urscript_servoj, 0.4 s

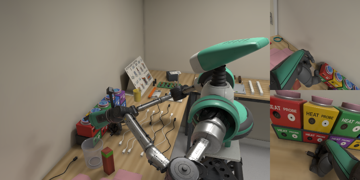R joints 54 25 -71 68 31 -39 78, 632 -65 -2, 12 43 -89, 97 -24 1, 10, tips 18 30 106, 18 65 108, 6 44 74, -10 40 66, -21 39 59. L joints 54 78 -41 121 58 -49 116, 546 241 357, 50 -73 -46, -76 -63 17, 15, tips 18 -26 107, 17 -68 107, 6 -43 74, -10 -40 67, -21 -39 60. Torso joints 346. Base. Camera 53 972 895, 33 -84 -43, -94 -35 -4
servoj([0.9475, 0.4431, -1.2416, 1.1821, 0.5451, -0.6788, 1.3610]) # right
rq_move(229) # right
set_thumb([0.018, 0.030, 0.106]) # right
set_index([0.018, 0.065, 0.108]) # right
set_middle([0.006, 0.044, 0.074]) # right
set_ring([-0.010, 0.040, 0.066]) # right
set_little([-0.021, 0.039, 0.059]) # right
servoj([0.9470, 1.3535, -0.7218, 2.1063, 1.0158, -0.8568, 2.0173]) # left
rq_move(215) # left
set_thumb([0.018, -0.026, 0.107]) # left
set_index([0.017, -0.068, 0.107]) # left
set_middle([0.006, -0.043, 0.074]) # left
set_ring([-0.010, -0.040, 0.067]) # left
set_little([-0.021, -0.039, 0.060]) # left
set_torso([0.346])
set_base([0.000, 0.000, 0.0000])

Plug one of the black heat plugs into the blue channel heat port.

servoj([0.9450, 0.4364, -1.2399, 1.1691, 0.5443, -0.6727, 1.3569]) # right
set_thumb([0.018, 0.029, 0.106]) # right
set_index([0.017, 0.065, 0.107]) # right
set_little([-0.021, 0.039, 0.060]) # right
servoj([0.9475, 1.3517, -0.7221, 2.1047, 1.0160, -0.8578, 2.0160]) # left
set_little([-0.021, -0.040, 0.059]) # left
set_base([0.000, 0.000, -0.0002])
